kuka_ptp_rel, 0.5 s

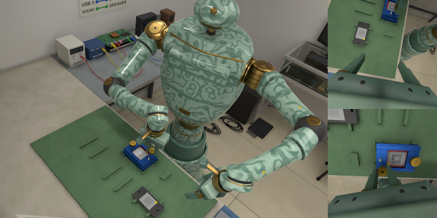R joints 65 12 -69 98 108 -133 -56, 427 -14 77, 0 0 -100, 2 -100 0, 25. L joints 104 48 -111 85 148 -78 123, 514 221 142, -12 -48 -87, -97 24 1, 93. Torso joints 324. Base. Camera 1040 259 935, -68 -28 -68, -49 86 13

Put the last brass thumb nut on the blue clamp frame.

R: PTP_REL {A1 -0.59, A2 -1.69, A3 2.29, A4 -5.62, A5 -3.31, A6 1.22, A7 -5.84}
R: GRIP(15.1)
L: PTP_REL {A1 0.02, A2 0.01, A3 -0.01, A4 0.05, A5 -0.02, A6 0.02, A7 0.03}
